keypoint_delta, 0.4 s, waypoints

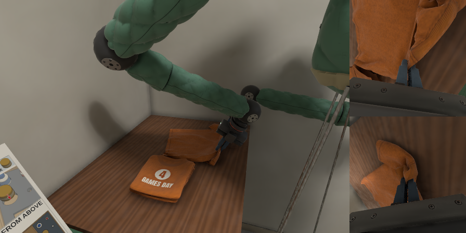R 243 462 953, -45 88 17, 82 48 -31, 4. L 172 462 763, -42 88 23, 84 48 -27, 5. Base. Camera 501, -1 38 93, 100 4 0

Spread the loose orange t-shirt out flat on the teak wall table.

R482500503531518491526509493 L486501513522508488528517486 B500500500
